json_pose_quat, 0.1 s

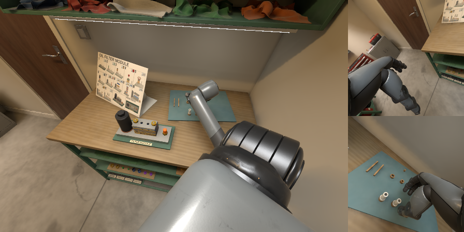R 368 -576 87, 1 0 -100, 52 -85 0, 42, tips 17 18 123, 26 76 124, 6 76 124, -13 40 67. L 542 273 254, 0 0 -100, -100 0 0, 96, tips 17 13 122, 29 -106 123, 6 -107 125, -18 -107 121. Base. Head -48 48. Camera 103 -59 623, 45 -50 -74, -74 -67 0
{"right": {"position": [0.368, -0.576, 0.087], "rotation": [0.001, 0.962, 0.271, 0.004], "gripper": 0.042, "thumb": [0.017, 0.018, 0.123], "index": [0.026, 0.076, 0.124], "middle": [0.006, 0.076, 0.124], "ring": [-0.013, 0.040, 0.067]}, "left": {"position": [0.542, 0.273, 0.254], "rotation": [0.001, 0.707, -0.707, 0.000], "gripper": 0.096, "thumb": [0.017, 0.013, 0.122], "index": [0.029, -0.106, 0.123], "middle": [0.006, -0.107, 0.125], "ring": [-0.018, -0.107, 0.121]}, "base": [0.000, 0.000, 0.000], "head": [-0.839, 0.839]}

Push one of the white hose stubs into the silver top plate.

{"right": {"position": [0.369, -0.576, 0.081], "gripper": 0.039, "thumb": [0.017, 0.020, 0.123], "index": [0.026, 0.075, 0.124], "middle": [0.006, 0.074, 0.124]}}
